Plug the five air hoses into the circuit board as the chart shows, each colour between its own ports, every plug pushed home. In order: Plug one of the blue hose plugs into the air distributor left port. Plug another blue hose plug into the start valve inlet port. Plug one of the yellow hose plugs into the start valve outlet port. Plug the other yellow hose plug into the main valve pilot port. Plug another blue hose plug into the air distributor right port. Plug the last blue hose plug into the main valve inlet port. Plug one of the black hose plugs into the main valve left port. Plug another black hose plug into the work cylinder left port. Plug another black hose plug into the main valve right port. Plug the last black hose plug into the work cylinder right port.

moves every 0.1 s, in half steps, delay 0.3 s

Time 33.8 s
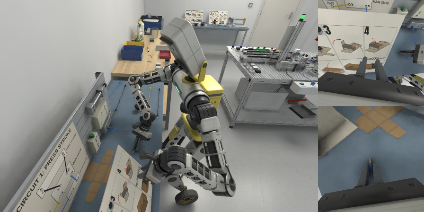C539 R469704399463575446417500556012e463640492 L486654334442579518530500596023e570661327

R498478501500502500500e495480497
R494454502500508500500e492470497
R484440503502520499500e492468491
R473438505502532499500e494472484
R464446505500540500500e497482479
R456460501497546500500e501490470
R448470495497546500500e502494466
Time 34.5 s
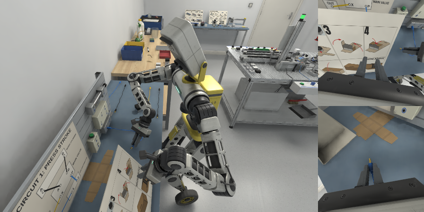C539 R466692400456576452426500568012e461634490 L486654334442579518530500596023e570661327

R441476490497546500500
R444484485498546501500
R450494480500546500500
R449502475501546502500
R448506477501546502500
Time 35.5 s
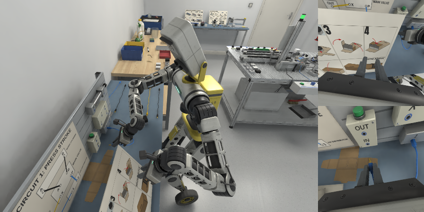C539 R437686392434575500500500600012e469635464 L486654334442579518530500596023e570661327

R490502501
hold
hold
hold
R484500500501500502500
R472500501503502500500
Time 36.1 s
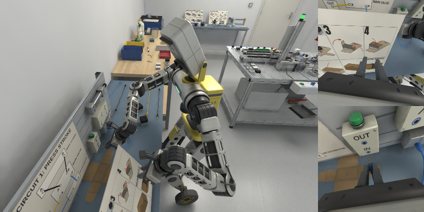C539 R431687392434575502504501600012e470635462 L486654334442579518530500596023e570661327

R470498502
R474498501
R474498501
R476498500
R473498502500500503500
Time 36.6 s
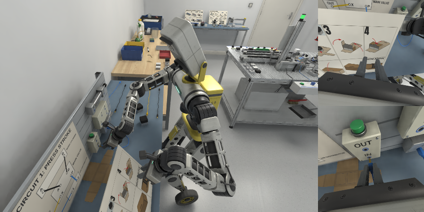C539 R425687392434575504505499600012e470635461 L486654334442579518530500596023e570661327

R472500501
R470502502498498507500
R467502502498498510500
R466504503501500510500
R473504502
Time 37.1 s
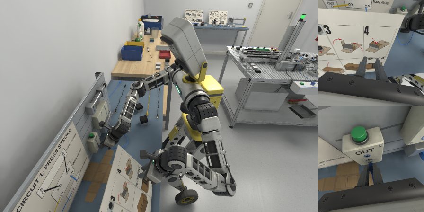C539 R422687392435576504505499600013e471634460 L486654334442579518530500596023e570661327

R473504502499500508500
hold
R484502503498500504500
R494500502498500501500
R496500501500500500500
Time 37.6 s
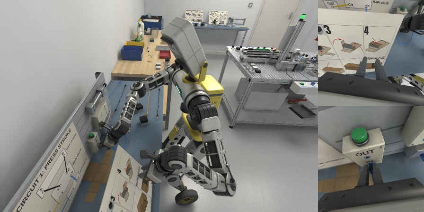C539 R421687392433574504505499600012e471635459 L486654334442579518530500596023e570661327

R496500501
R496500501498500501500
hold
hold
R496500501501500502511
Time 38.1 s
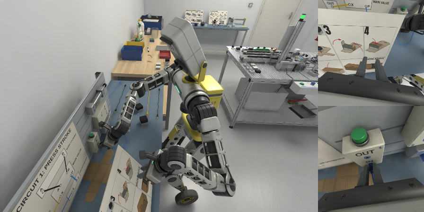C539 R421687392434575503504499600012e470634460 L486654334442579518530500596023e570661327

hold
hold
hold
R503496500
R513478499
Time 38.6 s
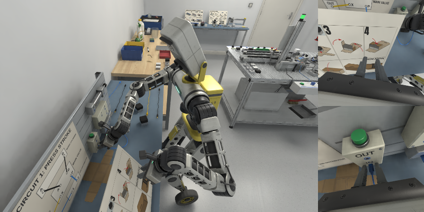C539 R420687392433574504504499600023e470634460 L486654334442579518530500596023e570661327

R527456500499500498500
R542440514499492498500
R549436532499482498500
R546456558499470496500
R539478578498460494500
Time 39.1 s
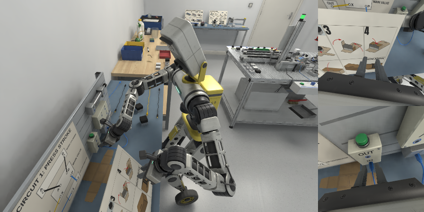C539 R426679393433574501502500600023e468631464 L486654334442579518530500596023e570661327

R532496589499456493500
R532504591499456493500
R531510593502454493500
R530512596502454493500e523492645
R530512596502456493500e536484639
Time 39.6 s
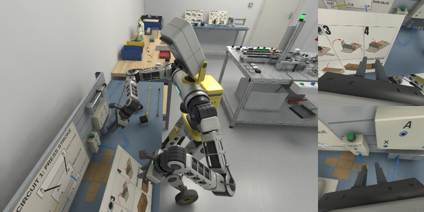C539 R436673413441577477467502594023e460627497 L486654334442579518530500595023e570661327

R532512597502456493500
R532514597503454495500
R532512597503454497500
R533510593502454499500
R538510592501456502500
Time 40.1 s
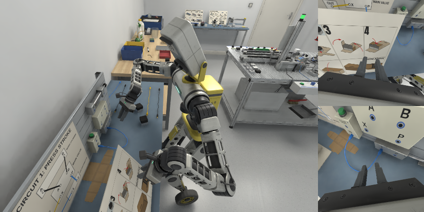C539 R445676440459581457431503572023e471624535 L486654334442579518530500595023e570661327

R547512594500458503500
R556514595498458504500
R563516594498462504500
R569516591497466503500
R576520590495466504500
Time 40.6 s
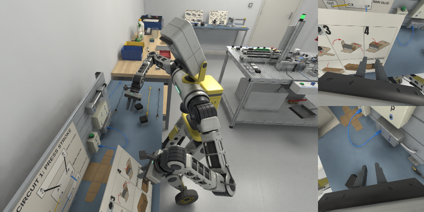C539 R457679465478580444408502539023e498621560 L486654334442579518530500595023e570661327

R578526586495468504500
R574536573496470501500e594490511 Le500502500
R567544556497474500500e565498504
R545544524497482500500
R526540499499490498500
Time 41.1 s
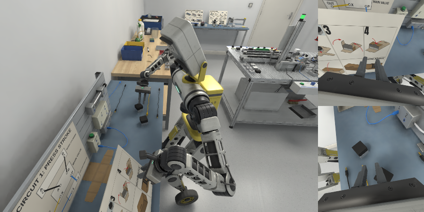C539 R476685489493576436401500511023e530617570 L486654334442579518530500596023e570661327

R511526491
hold
hold
hold
hold
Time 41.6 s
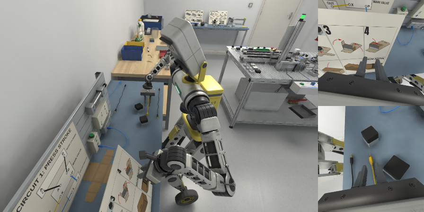C539 R483693491498575434400500503023e531618570 L486654334442579518530500596023e570661327

R500522482498498501500
R498542464
R500546463
R499536469
R500526479
R500518484
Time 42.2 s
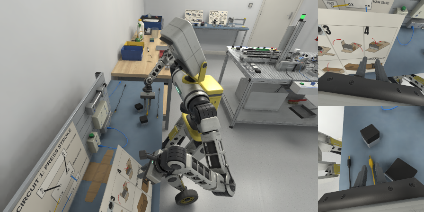C539 R483700485499575434400500502023e522620569 L486654334442579518530500596023e570661327

R501510492
hold
hold
R500498500500500500477
hold
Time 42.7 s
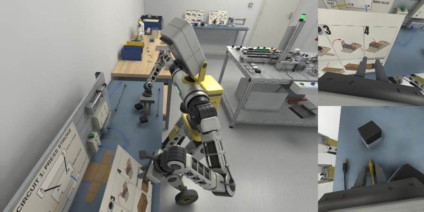C539 R483704481499575434400500502023e516622567 L486654334442579518530500596023e570661327

hold
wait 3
R493478498500502500500
R485452495500506500500
R468432488500512500500
R452420478498520501500
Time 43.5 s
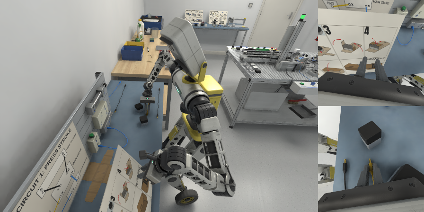C539 R483703481499575434400500502012e517621568 L486654334442579518530500596023e570661327

R437418473498526501500
R430420468499528498500
R424422465499530498500
R420426463500532500500
R420428461498534501500
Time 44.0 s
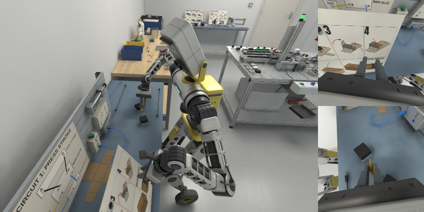C539 R470683476487575435402499519012e516620567 L486654334442579518530500596023e570661327

R422430456498534501500e426482469 Le500498500
R425434451500534500500
R430440444502536499500
R442454431500538500500
R459468419500540500500
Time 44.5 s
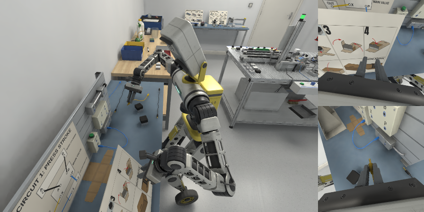C539 R449663465468575442412499547012e497616560 L486654334442579518530500596023e570661327

R481492411500540500500
R501512406498540501500e413488391
R514526406496538501500
R516532406497538500500
R516536406498538501500
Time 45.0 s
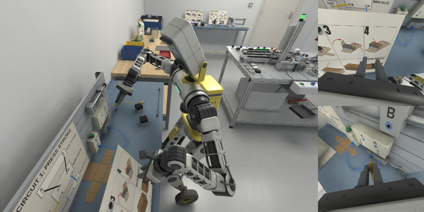C539 R438656444451576457434499575012e472612536 L486654334442579518530500596023e570661327

R514536406498538501500
R508534408500538500500e479518357
R501530409500538500500e496516358
R494530407499538498500
R485530410499536498500
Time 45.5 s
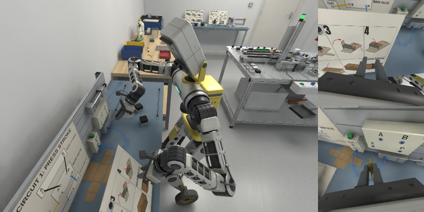C539 R442664419437574476464500593012e460616497 L486654334442579518530500596023e570661327

R471528421500532500500
R462526435500528500500
R457522460499518498500
R460516482497508500500
R475510495
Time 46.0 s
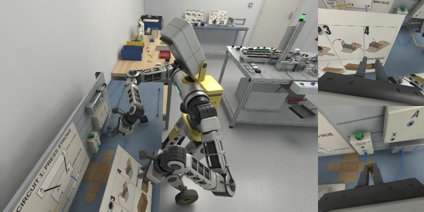C539 R437672395433575499498499600012e466623464 L486654334442579518530500596023e570661327

hold
R497500500
hold
hold
hold
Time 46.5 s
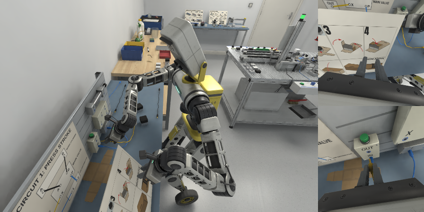C539 R431675391434575503504500600012e468624461 L486654334442579518530500596023e570661327

R486498502502502499500
R471498504
R469500504
R472500501
R474498501
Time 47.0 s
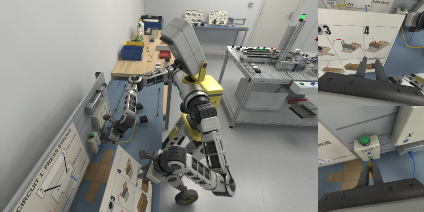C539 R428675392434575504505499600012e468624461 L486654334442579518530500596023e570661327

R476498500
R472498501500500503500
R472500501500500506500
R472500501499500508500
R467502502498500510500
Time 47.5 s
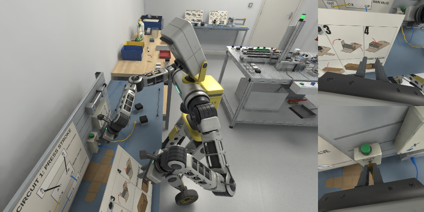C539 R422675392435576504505499600012e469624460 L486654334442579518530500596023e570661327

R467504502498500510500
R473504502499500508500
hold
hold
R483502502498500504500
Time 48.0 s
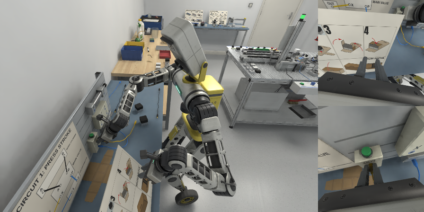C539 R421675392433574504505499600012e469625460 L487654334441579518530500596023e570661327

R494500502498500501500
R496500501
R496500501500500500500
hold
hold
R496500501500502503511
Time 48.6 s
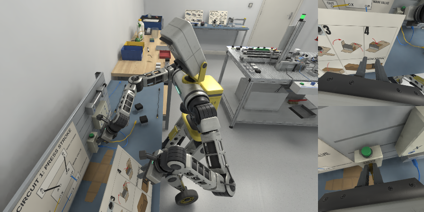C539 R421675392433575504505500600012e468625460 L486654334442579518530500596023e570661327

hold
hold
R496500501500500500500
hold
R500500500
